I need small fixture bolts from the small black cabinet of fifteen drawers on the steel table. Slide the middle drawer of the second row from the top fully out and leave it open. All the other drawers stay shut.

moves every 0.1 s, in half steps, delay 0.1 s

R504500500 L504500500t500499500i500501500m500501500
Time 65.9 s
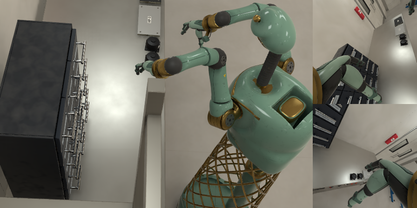C554 R560821568500600500431500572081t513490603i518589604m503590605e630786572 L517807503500600500569500428081t513510603i518411604m503411605e573784511

L495510498503500505500t500491501i500509501m500509500
L481524498505500511500t500489501i500513501m500512500
L465540497512500519500t500486501i500513501m500512500
L451554495516500528500t500488500i500512500m500512500
L446558495517500530500t500488500i500511500m500512500
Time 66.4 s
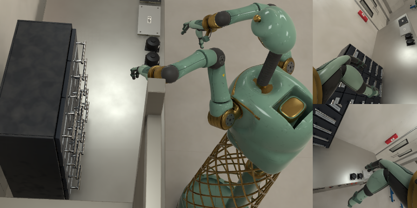C554 R561821568500600500431500572081t513490603i518589604m503590605e629786572 L510814503489599507569513428061t513497605i518425606m503423605e572785512

L446556495520498530500t500488500i500510500m500512500
L450554494520496530500t500493500i500507500
L453550495520494530500t500490499i500506499m500503499
L453546496521492530500t500498500i500504500m500504500
L456544497521492530500t500497500m500504500
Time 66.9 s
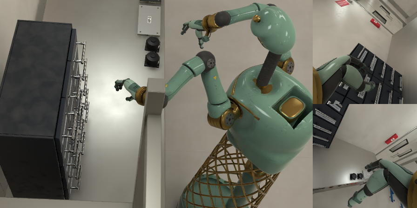C554 R560821568500600500431500572081t513490603i518589604m503590605e630786572 L494829502462589524563544436032t513482604i518439605m504436605e564786509

L458540496520490528500t501489497i500509498m500505499
L461536497520488528500t500499500i500502500m500501500
L463532498520488528500i500499500
L467528496519488529500i500496501m500500501
L470524497518486527500
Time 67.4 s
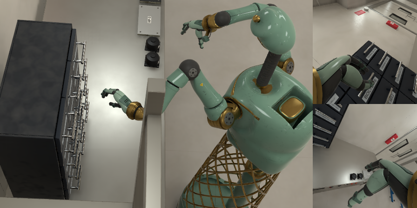C554 R560821568500600500431500572081t513490603i518589604m503590605e630786572 L481839502438570535553571454026t513480604i518442605m504440605e551791504

L470522499520484526500
L473520500520484526500e461544493
L476516501518482527500
L478512500518482527500
L480510501517482525500
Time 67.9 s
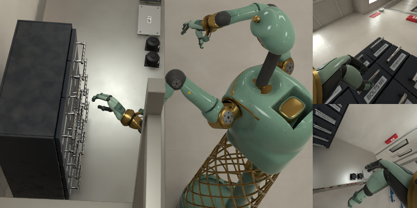C554 R560821568500600500431500572081t513490603i518589604m503590605e630786572 L471844502416542534536590478028t513481604i518441605m504441605e539803500

L483508502517480525500
L485506501515480526500
L489504501513482522500
L496502500510486515500
L500500500504492509500
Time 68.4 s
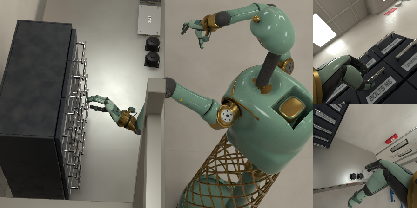C554 R560821568500600500431500572081t513490603i518589604m503590605e630786572 L466845502404520522519598495028t513481604i518441605m504441605e534812499

hold
L504498500501500502500
hold
hold
hold
hold
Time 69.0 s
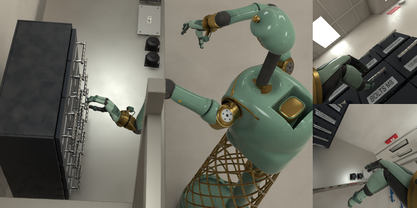C554 R560821568500600500431500572081t513490603i518589604m503590605e630786572 L465845502404517521517598496028t513481604i518441605m504441605e534813499

L507498501
hold
hold
L503498501500498500500
L487498502500492500500
L470498503500484500500t500495500i500505500m500505500
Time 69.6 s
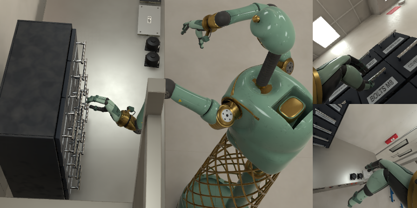C554 R560821568500600500431500572081t513490603i518589604m503590605e630786572 L466845502404517521517598496028t513481604i518441605m504441605e534813499

L462500503500480500500t500494499i500504499m500502499
L462500503500480500500t501483496i500511497m500506498
L470500502500482500500t500496499i500503499m500502499
L479498502500486500500t501489497i500507498m500505499
Lt500502501i500498501m500499501
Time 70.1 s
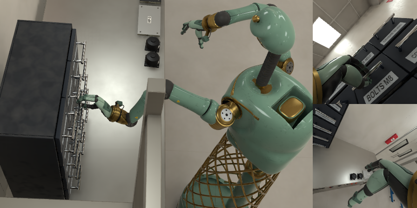C554 R560821568500600500431500572081t513490603i518589604m503590605e630786572 L455845502402517505517598499010t513470603i518449604m504446604e533817501

L502498499t501493498i500504499m500502499
Lt499508502i500495502m500498501
Lt499503502i500499502m500502501
Lt499507502i500500501m500502501
L504498500i500504500m500504500
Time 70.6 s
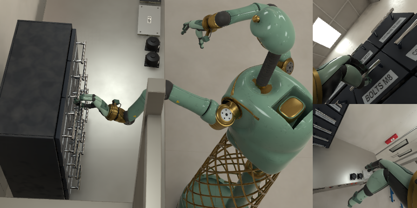C554 R561821568500600500431500572081t513490603i518589604m503590605e630786572 L453845502402517502517598500012t513471603i518448605m504447605e533818501

Li500505500m500505500
Li500504500m500505500
Li500505500m500505500
Li500505500m500505500
Li500505500m500505500
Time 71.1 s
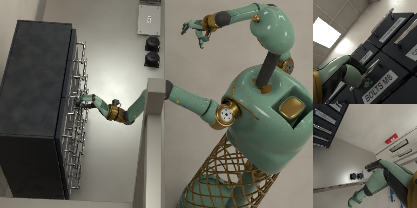C554 R560821568500600500431500572081t513490603i518589604m503590605e630786572 L453845503402517502517598500009t512475604i518454605m504454605e533817501

Lt501490498i499505498m500502499
Lt500497500i500502499m500502500
Lt500496500
Lt500498501i500498501
L506498499t500497501
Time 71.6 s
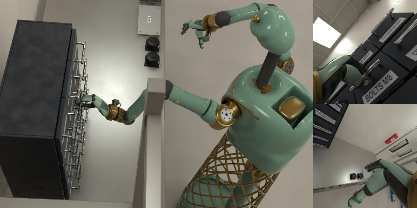C554 R560821568500600500431500572081t513490603i518589604m503590605e630786572 L453845503402517502517598500000t513470604i518458605m504458605e533817501

L511498499t500496500
L520498499t500495500
L536498500t501490496i500508497m500503498
L554496500t503477489i499518491m501508495
L573496499t505467480i497527485m501514492
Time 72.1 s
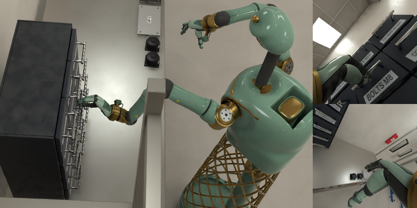C554 R560822568500600500431500572081t513490603i518589604m503590605e630786572 L456846502402518502518598500000t513467605i518454606m503457606e534816501

L585494500i497526485
L584494498
L580496498t505469481i498523487m500508495
L567496500t505468480
L555496499e506500517
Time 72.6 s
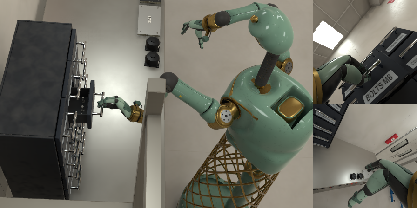C554 R560821568500600500431500572081t513490603i518589604m503590605e631786572 L476845502402518502518598500000t513465604i518459605m504463603e537809504

L544498498e512508537
L533496499e516512546
L525496501e512510534
L520496499e507508519
hold
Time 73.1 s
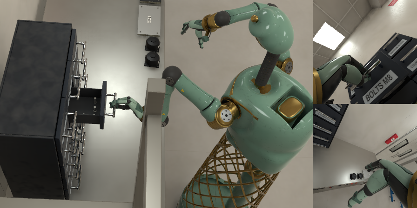C554 R560821568500600500431500572081t513490603i518589604m503590605e631785572 L486845502402517502517598500000t513465604i517459605m504463603e540810511

hold
Lm500508495
hold
Lt503475487i498517491m500506496
L506496499t501491497i500506498m500502499
L504496500t500501500i500499500m500499500e503506510
L503498501t500501500i500498500m500498500e505508515
Lt500501500i500497500m500496500e504510513
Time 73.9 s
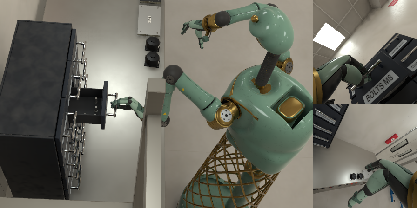C554 R561821568500600500431500572081t513490603i518589604m503590605e631786572 L487845502401517502517599500000t513468604i518458605m504462604e541810513

Lt500502499i500496500m500496500
L504500498t500512500i499486500m500485501e504506513
L513500498t500523499i499482500m500478501e508508516
L522500500t500520500i500479500m499476501e509506518
L536500500t500511500e513508522
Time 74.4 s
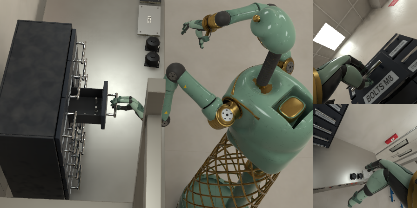C554 R560821568500600500431500572081t513490603i518589604m503590605e630786572 L488845502402517502517598500021t513480604i517446605m504447605e543812517

L546500497e516512528
L548498498e524518535
L547498499t500499500e528520538
L535500498e521518530
L524500499e513512518
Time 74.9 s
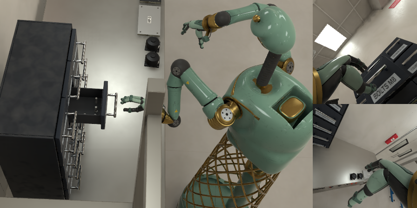C554 R561821568500600500431500572081t513490603i518589604m503590605e630786572 L498845502402518502518598500046t513490604i518432605m503432605e548815525

Le509506509
hold
hold
hold
hold
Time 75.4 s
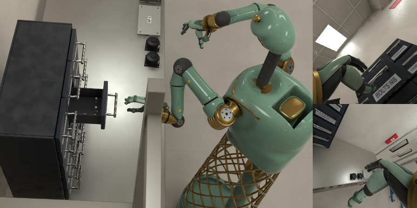C554 R560821568500600500431500572081t513490603i518589604m503590605e629786571 L501845502402517502517598500046t513490604i518432605m503432605e550817527

hold
hold
hold
hold
hold
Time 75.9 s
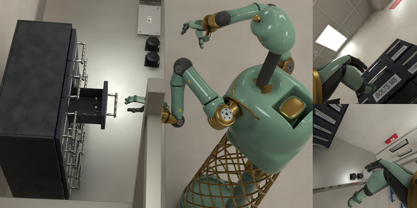C554 R561821568500600500431500572081t513490603i518589604m503590605e630786572 L501845502402517502517598500046t513490604i518432605m503432605e550817527

hold
hold
hold
hold
hold
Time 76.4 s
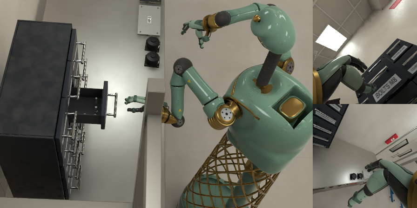C554 R560821568500600500431500572081t513490603i518589604m503590605e630786572 L501845502402517502517598500046t513490604i518432605m503432605e550817527

done
